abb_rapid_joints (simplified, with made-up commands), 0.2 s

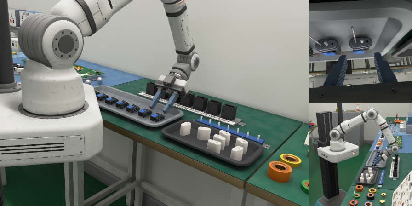R joints -34 56 95 -4 79 -3, 396 204 846, -60 -49 -63, 63 -77 0, 46. Torso joints 528. Base. Camera 97 -739 1212, 27 90 -33, 96 -26 7
MoveAbsJ [-33.7,55.6,95.4,-4.4,79.5,-2.7], v10, fine, tool0;
g_MoveTo 45.8;
Set_torso [528.4];
Set_base [0.0,0.0,0.0];

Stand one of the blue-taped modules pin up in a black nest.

MoveAbsJ [-33.4,56.4,94.1,-4.3,80.1,-2.7], v40, fine, tool0;
